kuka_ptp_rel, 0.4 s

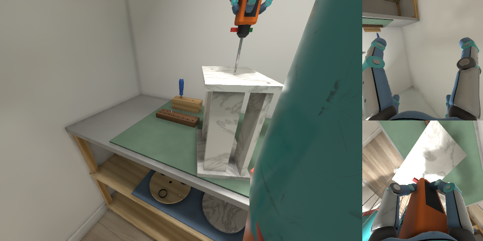R joints 77 129 -61 124 -59 95 -7, 235 -492 470, 1 1 -100, -92 -40 -1, 35, tips 0 -23 122, 26 0 122, 0 26 123, -22 0 122. L joints 8 83 -56 107 51 42 -41, 400 352 233, 74 -67 -2, 49 57 -66, 126, tips 0 86 115, 86 0 115, 0 -86 115, -86 0 115. Torso joints 623. Base. Head -55 30. Camera 128 -74 402, 50 -71 -50, -82 -58 0

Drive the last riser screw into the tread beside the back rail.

R: PTP_REL {A1 0.85, A2 -0.48, A3 3.10, A4 -1.20, A5 1.24, A6 3.24, A7 0.18}
R: GRIP(20.9)
